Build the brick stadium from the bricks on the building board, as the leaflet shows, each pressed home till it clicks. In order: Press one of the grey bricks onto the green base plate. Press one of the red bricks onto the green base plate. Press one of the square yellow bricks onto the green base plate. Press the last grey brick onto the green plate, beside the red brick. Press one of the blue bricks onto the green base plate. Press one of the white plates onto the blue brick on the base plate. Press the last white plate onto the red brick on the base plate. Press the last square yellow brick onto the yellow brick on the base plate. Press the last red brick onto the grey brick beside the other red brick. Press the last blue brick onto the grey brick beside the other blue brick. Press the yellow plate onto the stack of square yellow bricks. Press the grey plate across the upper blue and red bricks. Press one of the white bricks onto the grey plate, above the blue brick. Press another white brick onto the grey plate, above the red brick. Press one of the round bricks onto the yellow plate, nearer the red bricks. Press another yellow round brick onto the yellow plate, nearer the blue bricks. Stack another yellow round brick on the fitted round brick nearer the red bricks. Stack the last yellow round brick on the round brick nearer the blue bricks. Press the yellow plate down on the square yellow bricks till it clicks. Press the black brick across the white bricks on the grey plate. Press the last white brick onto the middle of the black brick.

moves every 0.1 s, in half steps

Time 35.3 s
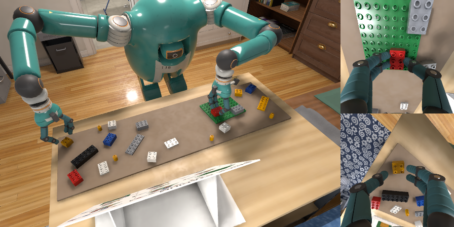C544 R389649373500600501547499588039t500471645i512528646m488528646e367565440 L543654408498600501545502411026t500521645i512479646m488479646e598599459

hold
L501504498
L500506500
L500506500
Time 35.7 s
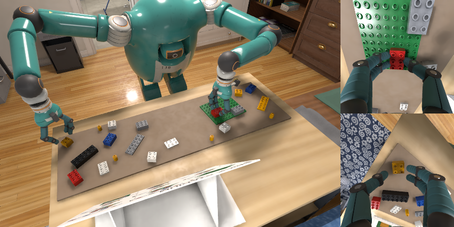C544 R389649373500600501547499588039t500471645i512528646m488528646e367565440 L543655408497600502545503411026t500521645i512479646m488479646e598600459

L500510500
L500514500
L502518501
L502522501
L502524501
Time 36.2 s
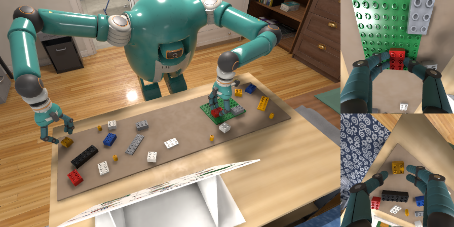C544 R389649373500600501547499588039t500471645i512528646m488528646e367565440 L543656408497600501545503411026t500520644i512478646m488478646e598600459

L502526501
hold
L500524500
L500514500
L502504501
L502504501
L500504500
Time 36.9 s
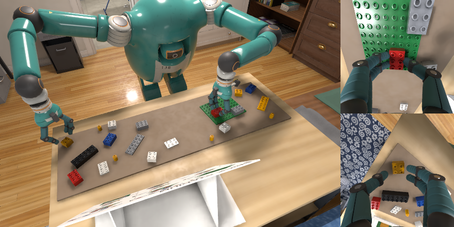C544 R389649373500600501547499588039t500471645i512528646m488528646e367565440 L543655408497600502545503411026t500520644i512478646m488478646e598600459

hold
hold
R501516502498500499500 Lt500481492i500517495m500517495
R501530504 L500502500t500493498i500506499m500506499
R501534502 Lt500501500i500499500m500499500
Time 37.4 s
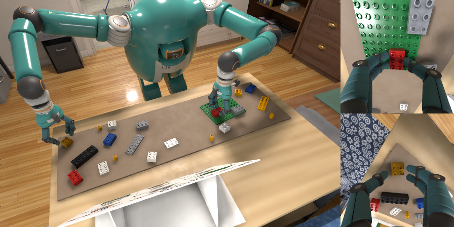C544 R389652374500600500547500588039t500471645i512528646m488528646e367565440 L543655408497600502545503411027t500521644i512478646m488478646e598600459

R502528501 L500500500t500502500i500498500m500498500
R500518500 L500486500t500503500i500497500m500497500
L500470500t500504500i500496500m500496500
L500466500t500513501i500489500m500489500
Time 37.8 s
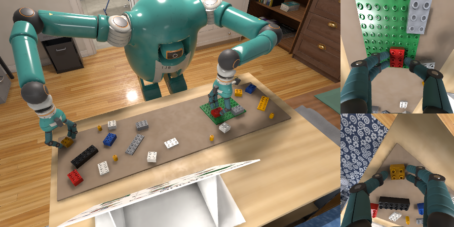C544 R389656374500600500547500588039t500471645i512528646m488528646e367566439 L543652408497600502545503411033t500524644i512474646m488475647e598598458

L499472502
hold
L502496501t500504500
Lt500502500
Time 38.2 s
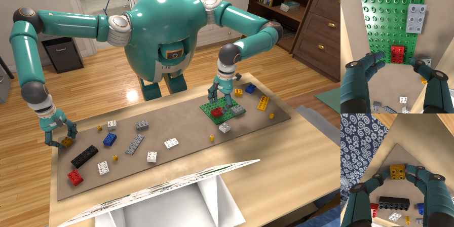C544 R389656374500600500547500588039t500471645i512528646m488528646e367566439 L543648408497600502545503411054t500536645i512465646m488465647e598596458

L500500500i500499500m500499500
Rt500504500i500496500m500496500 L502498501
Rt500511500i500489500m500488500 L510484509500508500500
R500502500t500512500i500489500 L523472520500518500500
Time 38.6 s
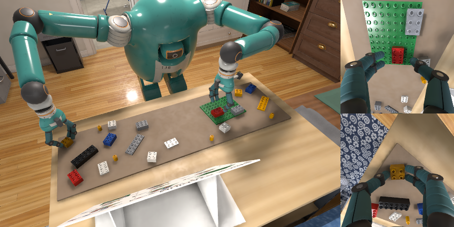C544 R389656373500600500547500588029t500477646i512523647m488522647e367566439 L544646410497600502542503409056t500537645i512464646m488465646e599596459

Rt500502500i500498500m500498500 L542470535501532498500
Rt500511496i500492497m500492497 L558476549499544498500
Rt500521490i500484494m500484493 L568484558499552498500
R500498500t500526487i500480492m500480492 L574488560498554499500
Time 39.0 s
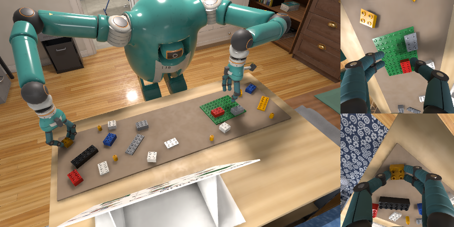C544 R389656374500600500547500588026t500478645i512522646m488521646e367566439 L557641420499600501509501400056t500537645i512464646m488464646e609592469

R506482502 L573494562498554499500
R515464505500502500500t500526488i500478492m500478492 L573498562499554498500
R543460515500506500500 L573502562499554498500e541478587
R574466526500508500500 L574504560498554499500
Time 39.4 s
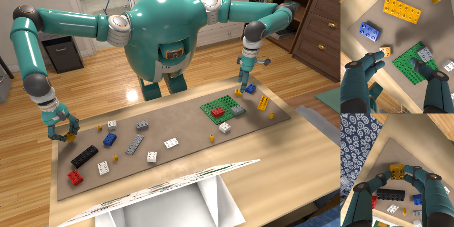C544 R396649376500600500550500587025t500479645i512522646m488521646e367564441 L573641434500600499469500405056t500537645i512464646m488464646e620589488

R602474535502510501500 L574508560500554500500
R618480539502514501500 L570514559500552500500
R625484542502514501500 L560520549498546499500
R625488542501514498500 L549526540498538499500
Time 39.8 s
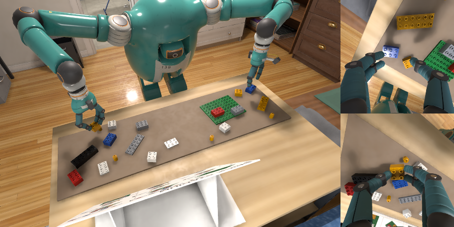C544 R418645383500600500556500583025t500479645i512522646m488521646e369565436 L586644444500600499440499420056t500537645i512464646m488464646e625585509

R625492542501514498500 L530530524498524499500
R625496542502514499500 L516530511500510500500
R625498542502514499500 L505520504
R625498542502516501500e564528411
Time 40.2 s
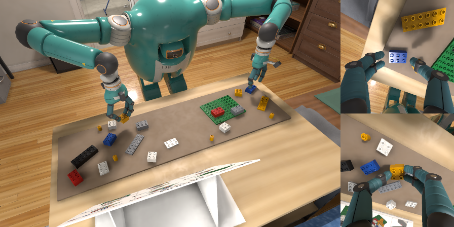C544 R448644394500600500566499575025t500479645i512522646m488521646e376570421 L590649448500600498431499427056t500537645i512464646m488464646e625585514

R625498544502516501500
R627498544501514498500
R625500542501514498500
R625502542501514498500
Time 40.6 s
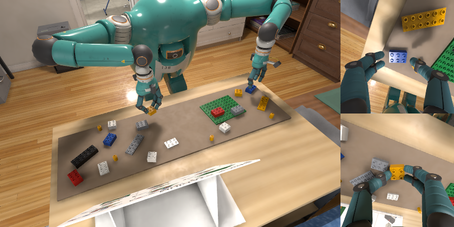C544 R476643403500600501573500568025t500479645i512522646m488521646e397576402 L590649448500600498432499427056t500537645i512464646m488464646e626585514

R625504542502516501500e632518437
R625504542502516501500e638514452
R625504542501514498500e637512468
R625506544501514498500e639516481
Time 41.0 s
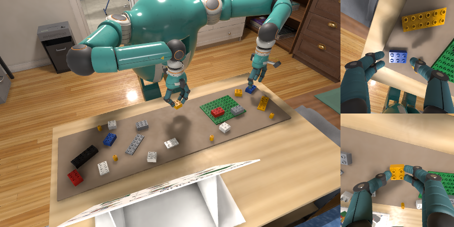C544 R503644413500600501580499559025t500479645i512522646m488521646e427580391 L590649448500600498432499427056t500537645i512464646m488464646e625585514

R627508542501514498500e638514493
R625510542501514498500e634512507 Le498498501
R623508541499514498500e626510519
R615514541501512498500e620510530
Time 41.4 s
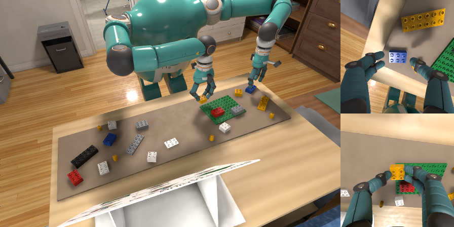C544 R530646423500600502586499550025t500479645i512522646m488521646e457582392 L590649448500600498432499427056t500537645i512464646m488464646e625584514

R598520534501510498500
R579522524499508498500
R546528514
R519528506501502498500
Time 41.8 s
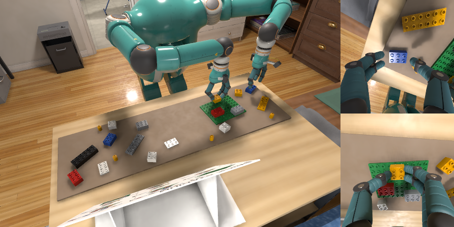C544 R544651427500600501589499546025t500479645i512522646m488521646e474586398 L590649448500600498432499427056t500537645i512464646m488464646e625585514

R504518501
hold
R500500500
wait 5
R500498500
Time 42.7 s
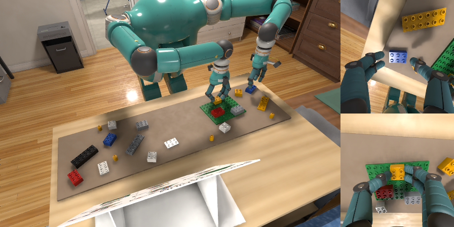C544 R544653427501600502589498546025t500479645i512522646m488521646e474587398 L590649448500600498432499427056t500537645i512464646m488464646e625585514

R500498500498498501500
R501500502495496503500
R501504502
R500504500
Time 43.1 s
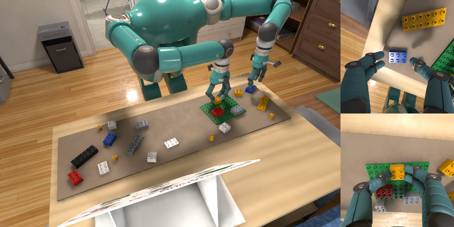C544 R544653428500600500588500548025t500479645i512522646m488521646e475587398 L590649448500600498432499427056t500537645i512464646m488464646e625585514

R500506500
R500506500
R500510500
R500514500
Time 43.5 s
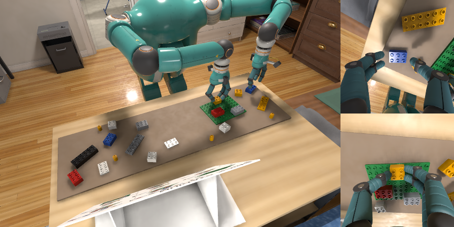C544 R544654428500600500588500547025t500479645i512522646m488521646e475587398 L590649448500600498432499427056t500537645i512464646m488464646e625584514

R500518500
R498520499
R500518500
R500518500
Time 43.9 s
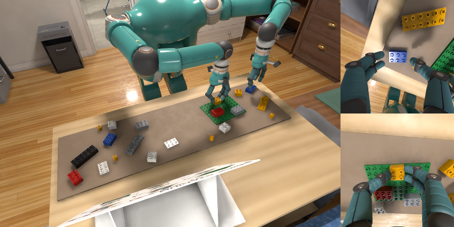C544 R544655428500600499588500547025t500479645i512521646m488521646e475588398 L590649448500600498432499427056t500537645i512464646m488464646e625585514

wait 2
R498508499
R498500499
R500500500
hold
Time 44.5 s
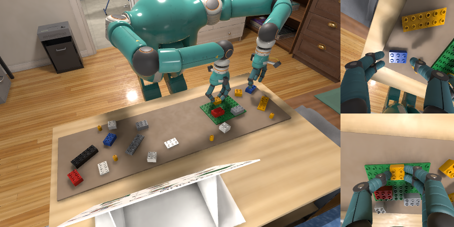C544 R544654428500600500588500547025t500479645i512521646m488521646e475588398 L590649448500600498432499427056t500537645i512464646m488464646e625585514

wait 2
R500500500t500520492i500484495m500484495
Rt500507498i500494499m500494499
Rt500499500i500501500m500501500
R500496500t500498500i500502500m500502500
R498478499t500497500i500503500m500503500
R496456499t500496500i500504500m500504500
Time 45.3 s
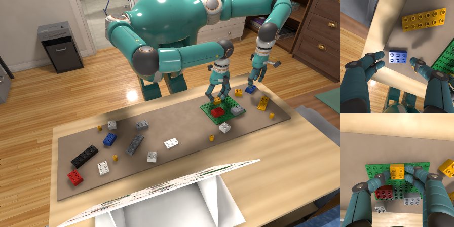C544 R544653428500600500588500547030t500476645i512524647m488523647e475587398 L590649448500600498432499427056t500537645i512464646m488464646e625585514

R478448491t500488500i500512500m500512500
R452450479500502500500t500488500e448468478
R418460467500504500500e416472468
R392472457502504501500e389478467
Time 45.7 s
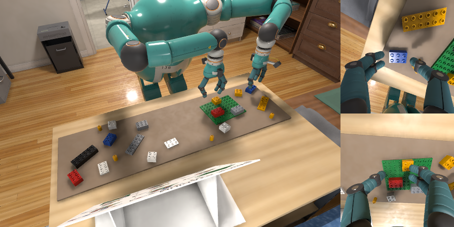C544 R534642423500600499589500546053t500465645i512534647m488534647e464580394 L590650448500600498432498427056t500537645i512464646m488464646e626585514

R379484451502506501500m500502500e373486472
R375492450502506501500e365494483
R375500450499506502500e362494494
R375504450499506502500e360492508
